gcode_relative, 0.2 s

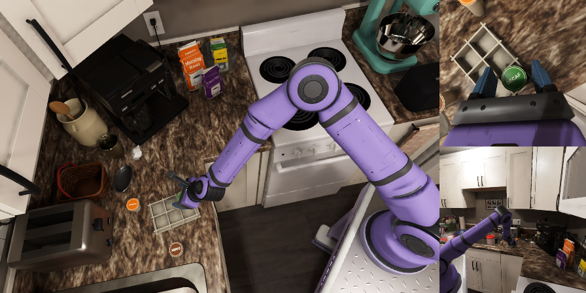R 887 179 53, 63 23 -74, 35 -94 0, 66. Camera 523 328 950, 35 -37 -86, -82 -57 -8

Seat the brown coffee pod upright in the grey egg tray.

G91 G1 X-2.3 Y4.1 Z14.9 A0.0 B0.1 C0.5 S65.5
